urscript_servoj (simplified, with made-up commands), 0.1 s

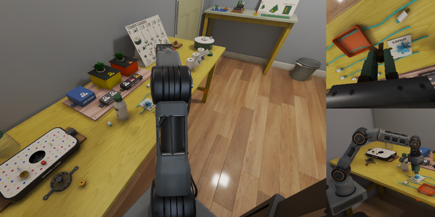R joints 45 30 76 0 74 -41, 427 -370 129, 0 0 -100, 7 100 0, 16. Torso joints 288. Base. Camera -4 106 588, 49 -53 -69, -73 -68 0
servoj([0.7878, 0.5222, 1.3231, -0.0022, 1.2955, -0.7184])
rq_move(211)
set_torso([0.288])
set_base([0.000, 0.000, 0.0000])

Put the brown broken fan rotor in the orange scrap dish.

servoj([0.8515, 0.6737, 1.1412, -0.0074, 1.3214, -0.7504])
rq_move(223)
set_base([0.000, 0.000, -0.0002])
